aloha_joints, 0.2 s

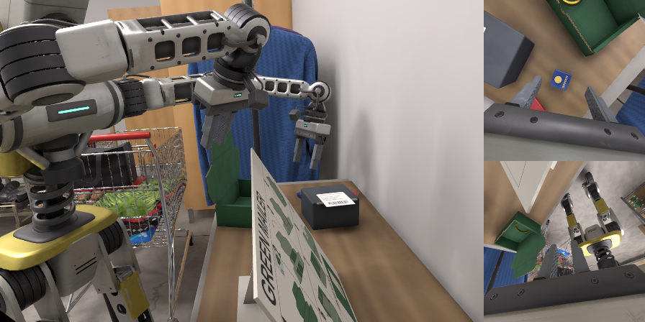R joints 106 1 -93 58 133 -103 -101, 411 53 291, -45 14 -88, -29 -96 0, 24. L joints 97 62 -108 56 -70 93 -137, 454 488 128, -17 -19 -97, -77 64 1, 79. Torso joints 463. Base. Camera 755 -496 423, -45 85 -27, 89 44 -7
[1.687, 1.074, -1.890, 0.974, -1.228, 1.621, -2.389, 0.72, 1.850, 0.015, -1.616, 1.016, 2.317, -1.794, -1.755, 0.21, 0.463, 0.000, 0.000, 0.000]

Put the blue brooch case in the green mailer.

[1.625, 1.036, -1.883, 0.861, -1.207, 1.566, -2.403, 0.72, 1.850, 0.016, -1.616, 1.017, 2.317, -1.794, -1.755, 0.21, 0.463, 0.000, 0.000, 0.000]
